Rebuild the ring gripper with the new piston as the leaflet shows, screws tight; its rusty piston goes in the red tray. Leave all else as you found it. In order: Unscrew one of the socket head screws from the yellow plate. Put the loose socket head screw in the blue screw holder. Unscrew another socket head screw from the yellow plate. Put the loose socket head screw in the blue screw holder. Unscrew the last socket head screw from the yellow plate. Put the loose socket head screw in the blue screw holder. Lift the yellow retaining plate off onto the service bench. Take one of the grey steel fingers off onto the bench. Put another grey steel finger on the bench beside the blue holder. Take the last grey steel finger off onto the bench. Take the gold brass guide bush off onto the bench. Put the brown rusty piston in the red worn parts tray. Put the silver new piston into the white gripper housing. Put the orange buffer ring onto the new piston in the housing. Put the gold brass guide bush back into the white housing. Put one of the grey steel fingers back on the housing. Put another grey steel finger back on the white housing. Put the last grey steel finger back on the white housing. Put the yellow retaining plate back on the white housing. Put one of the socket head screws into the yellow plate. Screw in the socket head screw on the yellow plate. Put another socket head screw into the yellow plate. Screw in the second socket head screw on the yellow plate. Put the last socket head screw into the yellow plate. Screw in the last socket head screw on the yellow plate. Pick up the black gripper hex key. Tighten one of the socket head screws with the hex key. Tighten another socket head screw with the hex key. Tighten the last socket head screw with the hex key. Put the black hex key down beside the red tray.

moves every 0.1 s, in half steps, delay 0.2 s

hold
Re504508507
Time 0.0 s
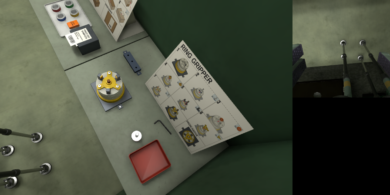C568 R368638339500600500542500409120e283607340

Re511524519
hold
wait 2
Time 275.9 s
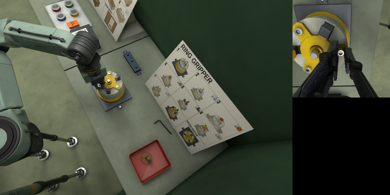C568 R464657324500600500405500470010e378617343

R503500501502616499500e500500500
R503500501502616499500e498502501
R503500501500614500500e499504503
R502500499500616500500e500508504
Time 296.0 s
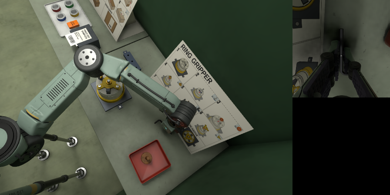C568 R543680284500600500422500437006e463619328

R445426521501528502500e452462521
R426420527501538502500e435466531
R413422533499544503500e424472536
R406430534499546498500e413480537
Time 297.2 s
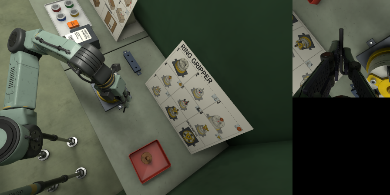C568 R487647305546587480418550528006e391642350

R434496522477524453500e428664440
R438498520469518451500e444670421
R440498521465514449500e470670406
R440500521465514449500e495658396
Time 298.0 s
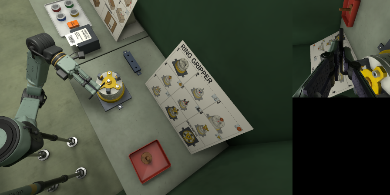C568 R459646314578520441483598511006e376709316

R477524509486506480500
R490530503e515526466
R500522500e503510485
hold
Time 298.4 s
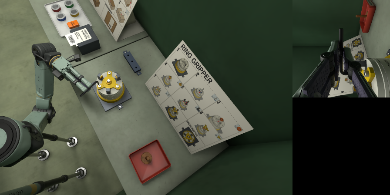C568 R453650316577500436500600500006e382720303

hold
hold
R500502500
R500504500
R501508502
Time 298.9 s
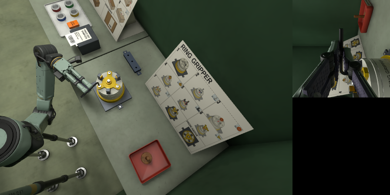C568 R453651316577501436500600501006e382720302

R501510502
R500510500
R500500500500500500500
hold
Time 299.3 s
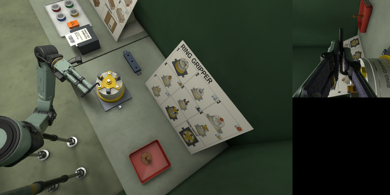C568 R453653317577500436501600501006e383721301

hold
hold
hold
hold
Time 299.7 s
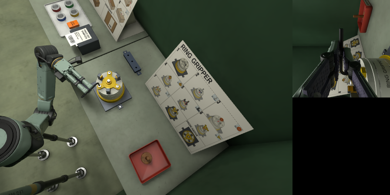C568 R453652317577500436500600501006e383721301

hold
R500498500
R500496500498500501500
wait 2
R500504500
R500508500
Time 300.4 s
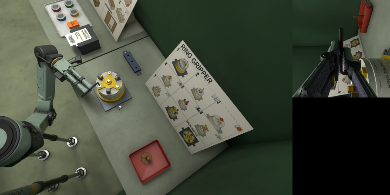C568 R453652317577500436500600500006e383721302

R500508500
R500500500500500500500
hold
hold
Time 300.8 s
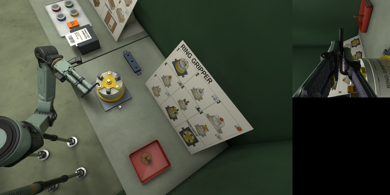C568 R453653317577499436501600500006e384721301

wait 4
R502498499
hold
R500498500
hold
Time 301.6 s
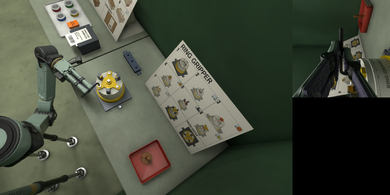C568 R453652316577500436501600500006e383721301

R500502500
R500508500
R500510500
R500508500
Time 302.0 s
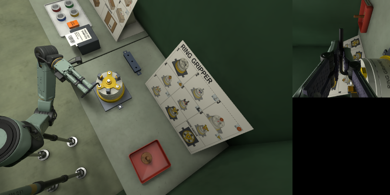C568 R453653316577499436501600500006e384722301

R500502500501500502500
hold
hold
R500500500500500500510
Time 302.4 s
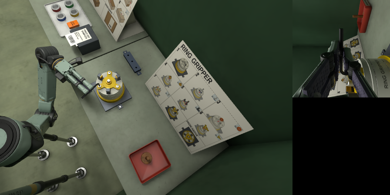C568 R454654316577500436500600500006e384722300

hold
hold
hold
R500500500502500503500
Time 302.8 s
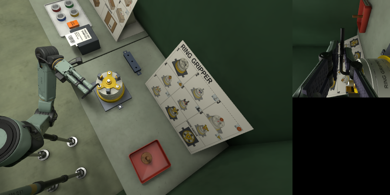C568 R453654316577500436500600500016e384722300

R500500500513500513500
R499496498525498527500
R501494497536498541500e441420586
R501494497544496551500
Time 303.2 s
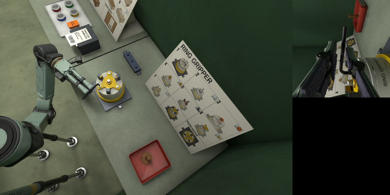C568 R453653316576514437490599510017e380717307

R501496495549496555500e444370602
R503496494552496557500
R503496494552496557500e479338591
R503496494552496557500
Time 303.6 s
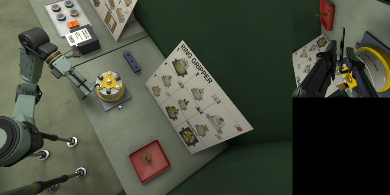C568 R454652315562563453453578542017e368689329

R503500494552498557500e519326568
R504500495553498559500
R503500494550496554500e555332538
R503500494542496545500
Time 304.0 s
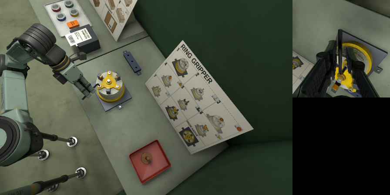C568 R455652314527595487427529562017e372651344

R501500497524498525500
R500500500507500508500
hold
hold
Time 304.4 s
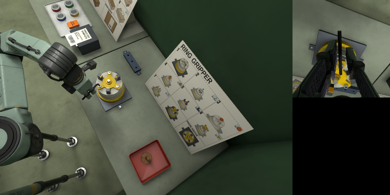C568 R455652313506600507423500564017e381633347

hold
hold
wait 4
R502498499500498500484e495484496
R503498498500496500500e489474493
